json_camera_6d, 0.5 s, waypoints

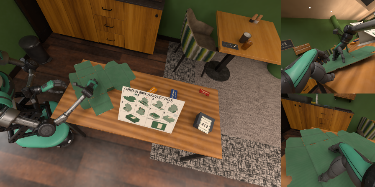R -436 -62 1189, -47 19 86, 37 -84 40, 96, tips 15 -9 123, 21 102 125, 4 106 125, -12 106 122, -28 104 102. L -600 -34 1095, 64 18 75, -62 70 35, 46, tips 15 -16 124, 21 -77 125, 4 -78 125, -13 -79 122, -27 -81 109. Base. Camera 1065, 9 -48 -87
{"right": {"position": [-0.436, -0.062, 1.189], "rotation": [-0.798, -0.508, -0.325, 0.373, -0.839, 0.396], "gripper": 0.096, "thumb": [0.015, -0.009, 0.123], "index": [0.021, 0.102, 0.125], "middle": [0.004, 0.106, 0.125], "ring": [-0.012, 0.106, 0.122], "little": [-0.028, 0.104, 0.102]}, "left": {"position": [-0.600, -0.034, 1.095], "rotation": [0.461, 0.688, -0.560, -0.620, 0.702, 0.352], "gripper": 0.046, "thumb": [0.015, -0.016, 0.124], "index": [0.021, -0.077, 0.125], "middle": [0.004, -0.078, 0.125], "ring": [-0.013, -0.079, 0.122], "little": [-0.027, -0.081, 0.109]}, "base": [0.000, 0.000, 0.000]}

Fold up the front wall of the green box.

{"right": {"position": [-0.444, -0.057, 1.193], "rotation": [-0.798, -0.500, -0.336, 0.357, -0.842, 0.403], "gripper": 0.096, "thumb": [0.014, -0.008, 0.123], "index": [0.021, 0.106, 0.124], "middle": [0.004, 0.106, 0.125], "ring": [-0.013, 0.105, 0.122], "little": [-0.028, 0.104, 0.103]}, "left": {"position": [-0.605, -0.029, 1.092], "rotation": [0.454, 0.701, -0.551, -0.623, 0.691, 0.366], "gripper": 0.048, "thumb": [0.015, -0.016, 0.124], "index": [0.021, -0.078, 0.125], "middle": [0.004, -0.079, 0.125], "ring": [-0.013, -0.079, 0.122], "little": [-0.027, -0.081, 0.109]}, "base": [0.000, 0.000, 0.000]}
